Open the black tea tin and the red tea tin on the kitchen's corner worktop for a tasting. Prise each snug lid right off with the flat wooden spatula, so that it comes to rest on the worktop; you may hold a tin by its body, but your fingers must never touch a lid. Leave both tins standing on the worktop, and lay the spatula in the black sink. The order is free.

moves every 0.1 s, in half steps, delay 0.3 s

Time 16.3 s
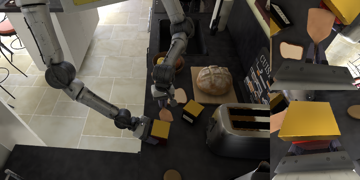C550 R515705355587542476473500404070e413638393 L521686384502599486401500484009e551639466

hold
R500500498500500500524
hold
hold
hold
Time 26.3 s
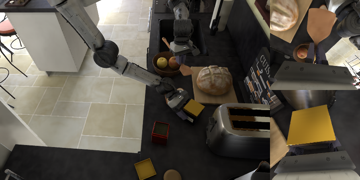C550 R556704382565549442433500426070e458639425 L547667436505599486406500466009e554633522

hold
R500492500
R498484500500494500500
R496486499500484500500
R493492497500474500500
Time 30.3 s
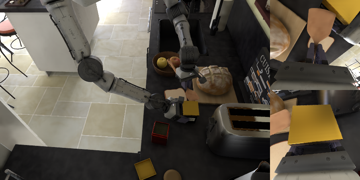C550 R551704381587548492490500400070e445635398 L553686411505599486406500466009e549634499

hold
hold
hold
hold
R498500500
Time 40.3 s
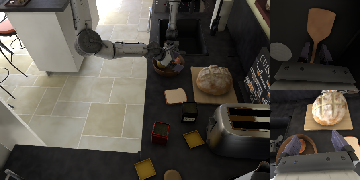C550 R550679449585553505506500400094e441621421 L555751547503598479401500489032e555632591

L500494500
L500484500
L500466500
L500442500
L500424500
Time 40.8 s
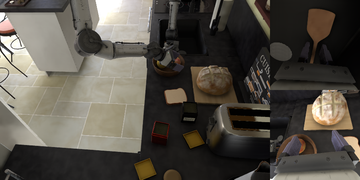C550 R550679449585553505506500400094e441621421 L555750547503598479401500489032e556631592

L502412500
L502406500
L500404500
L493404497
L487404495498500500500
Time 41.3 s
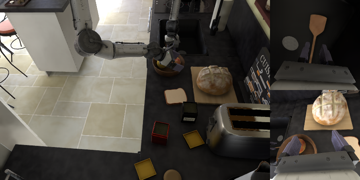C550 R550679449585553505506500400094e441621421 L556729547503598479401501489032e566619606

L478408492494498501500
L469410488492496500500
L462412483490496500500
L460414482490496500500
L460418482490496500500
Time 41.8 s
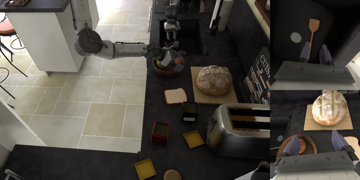C550 R550679449585553505506500400094e441621421 L551703545504597475401500487032e571607617

L462426483492496500500
L471442487494498499500
L480462492494498499500
L489480496
hold
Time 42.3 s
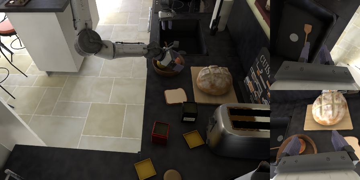C550 R550679449585553505506500400094e441621421 L541682541505594468401500484032e571603622

hold
hold
hold
hold
hold
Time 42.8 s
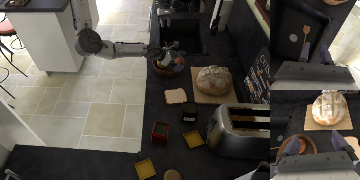C550 R550679449585553505506500400094e441621421 L540679540506594466401500483032e571602623

hold
hold
hold
hold
hold
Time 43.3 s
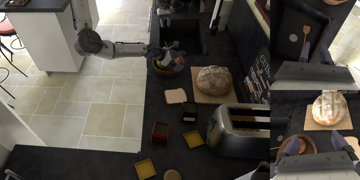C550 R550679449585553505506500400094e441621421 L540679540506594466401500483032e571602622

hold
hold
hold
hold
hold
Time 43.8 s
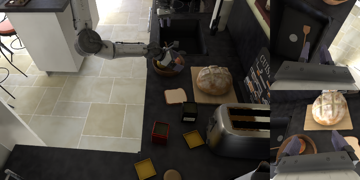C550 R550679449585553505506500400094e441621421 L540679540506594466401500483032e571602622

hold
hold
hold
hold
hold
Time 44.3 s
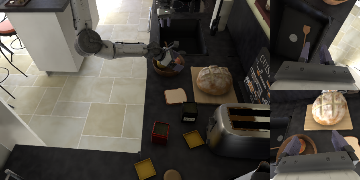C550 R550679449585553505506500400094e441621421 L540679540506594466401500483032e571602622

done
